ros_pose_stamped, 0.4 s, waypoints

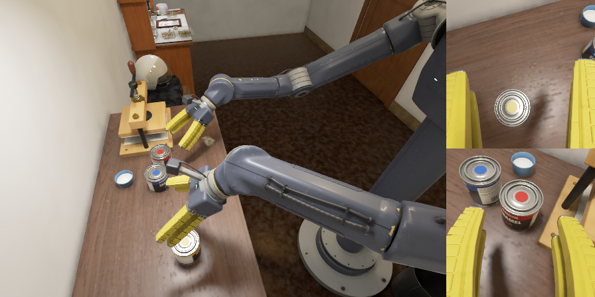R 888 -165 94, 75 38 -54, 46 -89 0, 83. L 897 169 176, 74 -11 -67, -14 -99 0, 110. Camera 804 465 684, -9 -68 -72, -99 14 -1
right_pose: {position: {x: 0.8877, y: -0.1647, z: 0.0936}, orientation: {x: -0.854, y: -0.205, z: -0.464, w: 0.113}}
right_gripper: {position: 0.0827}
left_pose: {position: {x: 0.8971, y: 0.1692, z: 0.1763}, orientation: {x: 0.911, y: -0.062, z: 0.407, w: 0.030}}
left_gripper: {position: 0.1102}

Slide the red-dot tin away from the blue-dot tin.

right_pose: {position: {x: 0.9492, y: -0.1408, z: 0.0450}, orientation: {x: -0.856, y: -0.207, z: -0.461, w: 0.110}}
right_gripper: {position: 0.0821}
left_pose: {position: {x: 0.8973, y: 0.1693, z: 0.1760}, orientation: {x: 0.911, y: -0.062, z: 0.407, w: 0.030}}
